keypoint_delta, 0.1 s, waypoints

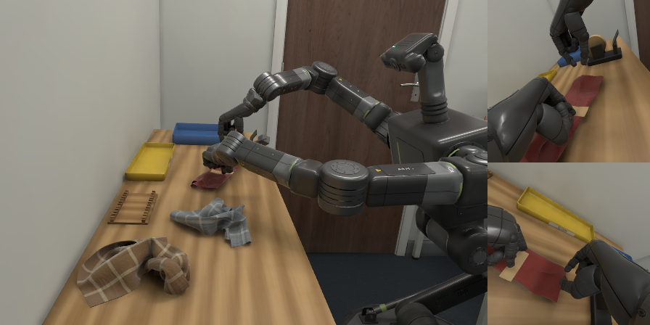R -29 348 1235, -4 100 -1, -98 -4 21, 5, tips 15 32 124, 16 61 126, 7 43 74, -10 40 66, -21 39 59. L -41 409 1131, 3 88 47, 47 40 -78, 0, tips 21 -44 80, 17 -47 124, 6 -44 75, -10 -40 66, -22 -38 60. Base. Camera 1231, 2 32 95, 100 -6 0

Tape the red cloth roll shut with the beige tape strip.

R500500500505501498496500500t500499501i500500500m500500499l499500500 L500497501499500498499500498t501499501i499496501m500501501r500500500l500500500 B501499500
